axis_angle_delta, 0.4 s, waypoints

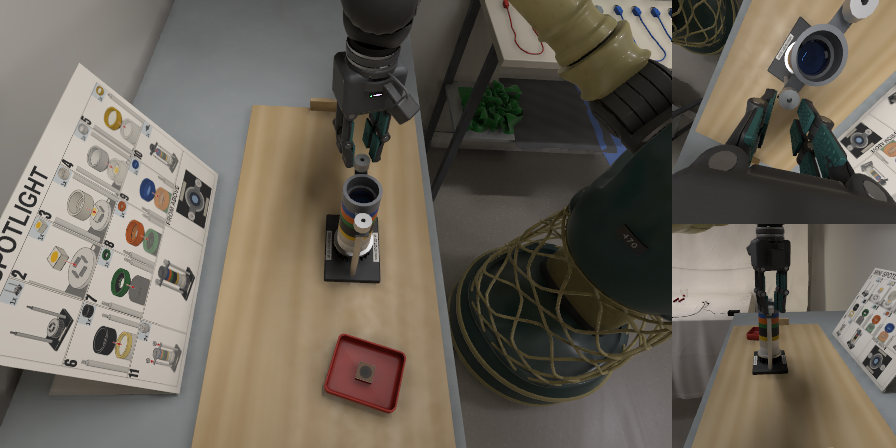R 676 -265 212, 0 1 -100, 99 -12 0, 30. Camera 895 86 655, -25 -46 -85, -91 41 5

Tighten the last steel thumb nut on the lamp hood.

position: 1.3 0.3 0.0; rotation: -0.01 -0.01 1.00 40.4; gripper: 2.7
